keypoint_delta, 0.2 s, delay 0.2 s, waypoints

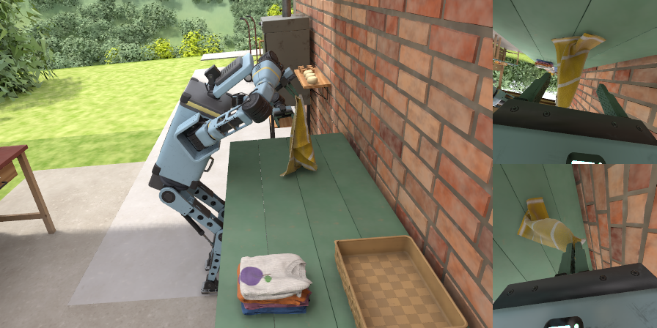R 190 503 1696, 57 82 0, 82 -57 -1, 4. L 168 754 1975, 17 44 -88, 98 -3 17, 88. Base. Camera 1717, -4 45 89, 100 9 0

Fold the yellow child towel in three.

R515547466493503509487509507 L510489491485511500507541528 B500500500
